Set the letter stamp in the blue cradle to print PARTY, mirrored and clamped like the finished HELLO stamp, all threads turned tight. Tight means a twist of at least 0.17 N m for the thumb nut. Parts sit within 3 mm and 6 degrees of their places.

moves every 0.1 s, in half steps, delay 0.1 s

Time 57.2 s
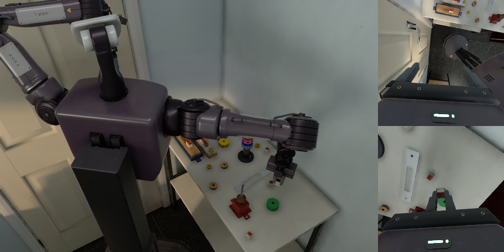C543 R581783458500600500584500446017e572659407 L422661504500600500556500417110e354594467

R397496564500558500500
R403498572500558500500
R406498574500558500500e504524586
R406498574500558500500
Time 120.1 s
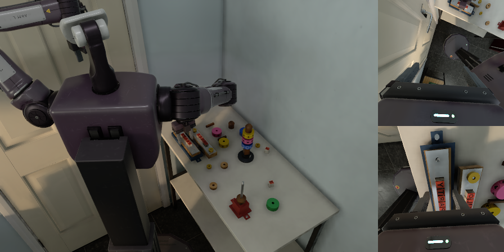C543 R485795536506599490587500550058e529693499 L401661507500600500570500429110e342594457

R524458460503494503500
R545460433505490504500
R561470415505488504500
R568484408506486505500
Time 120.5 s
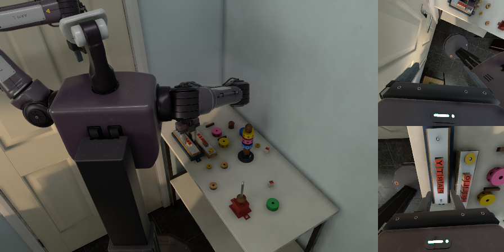C543 R492787526504600493584501555045e540688492 L401661507500600499570500429110e342594457

R567500405506486505500
R563510407506486505500
R557520417505488504500
R548528430505490504500
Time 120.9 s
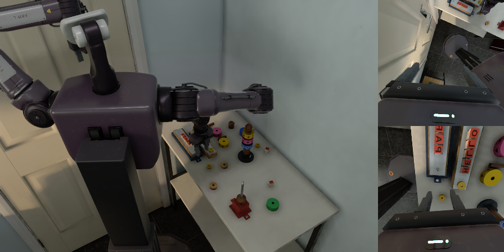C543 R506787505501600498577501563045e557681473 L402661507500600500570500429110e342594457

R531534453503494503500
R513532476502496501500
R504520493
R498506499
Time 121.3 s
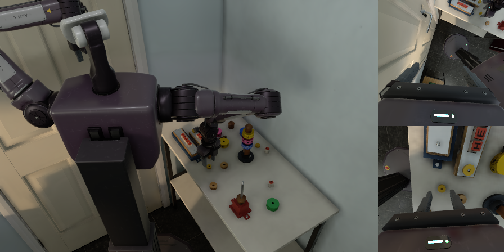C543 R512794497499600499574501567045e562678463 L402661507500600500570500429110e342594457

hold
hold
R498510499
R499520502
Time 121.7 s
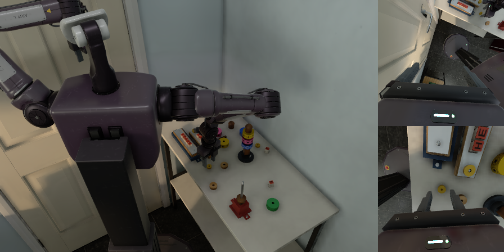C543 R512795497499600499574501567045e561678463 L402661507500600500570500429110e342594457

R497526500
R497528500
R498524499
R498516499
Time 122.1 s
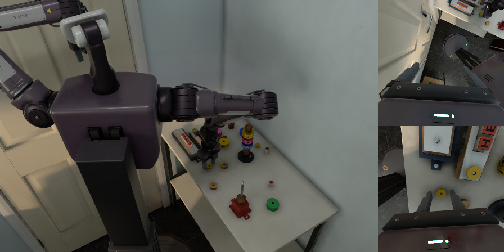C543 R512802497499600499574501567045e560682465 L402661507500600500570500429110e342594457

hold
hold
R498498499501500498460
R498500499501500498460
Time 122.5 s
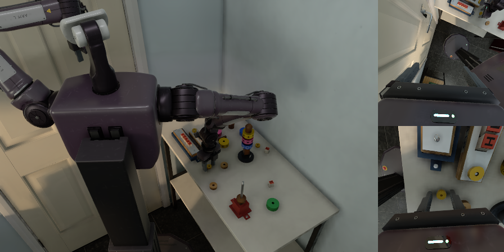C543 R512803497499600499574501567045e559683465 L402661507500600500570500429110e342594457

R497500497500500500460
hold
hold
R498498499500500500467
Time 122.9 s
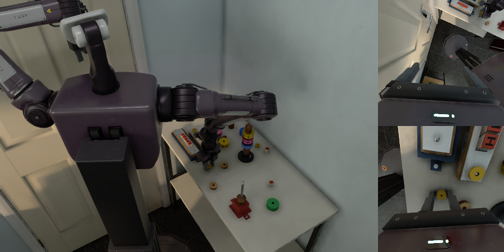C543 R512803497500600500574501567026e559683465 L402661507500600500570500429110e342594457

hold
hold
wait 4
R498476499
R498452499
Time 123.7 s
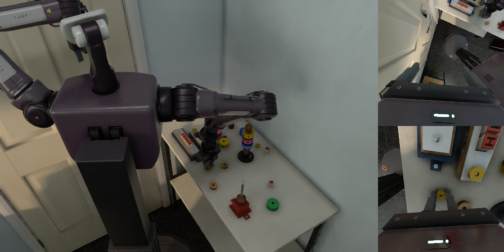C543 R512803497500600499574501567024e559683466 L402661507500600500570500429110e342594457

R495434506500496500500
R483426517500486500500
R462442541500470500500
R446468562498456499500e470518567
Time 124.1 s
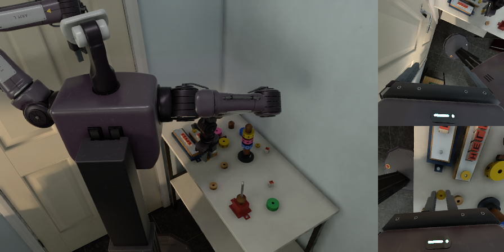C543 R510788500499600500569501572024e562677464 L402661507500600500570500429110e342594457

R439492569498452499500
R445508563501456498500
R458514545500468500500
R473512527500480500500
